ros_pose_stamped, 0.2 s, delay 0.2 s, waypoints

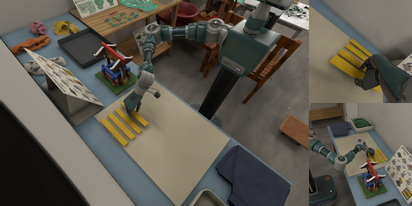R 606 -232 45, -1 0 -100, 100 0 -1, 14, tips 15 27 125, 15 68 126, 6 44 73, -10 40 64, -21 40 58. Base. Camera 902 149 835, -44 -36 -82, -69 72 6
pose: {position: {x: 0.6058, y: -0.2320, z: 0.0446}, orientation: {x: -0.708, y: -0.706, z: 0.002, w: 0.005}}
gripper: {position: 0.0137}
thumb: {thumb_x: 0.0151, thumb_y: 0.0269, thumb_z: 0.1249}
index: {index_x: 0.0151, index_y: 0.0677, index_z: 0.1257}
middle: {middle_x: 0.0064, middle_y: 0.0436, middle_z: 0.0727}
ring: {ring_x: -0.0098, ring_y: 0.0402, ring_z: 0.0644}
little: {little_x: -0.0210, little_y: 0.0396, little_z: 0.0582}
base: {forward: 0.0000, left: 0.0000, turn_left: 0.000}

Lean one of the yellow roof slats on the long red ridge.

pose: {position: {x: 0.6053, y: -0.2603, z: 0.1446}, orientation: {x: -0.707, y: -0.704, z: 0.041, w: 0.046}}
gripper: {position: 0.0000}
thumb: {thumb_x: 0.0152, thumb_y: 0.0303, thumb_z: 0.1243}
index: {index_x: 0.0153, index_y: 0.0644, index_z: 0.1251}
middle: {middle_x: 0.0063, middle_y: 0.0436, middle_z: 0.0717}
ring: {ring_x: -0.0101, ring_y: 0.0405, ring_z: 0.0649}
little: {little_x: -0.0214, little_y: 0.0396, little_z: 0.0586}
base: {forward: -0.0001, left: -0.0002, turn_left: 0.000}
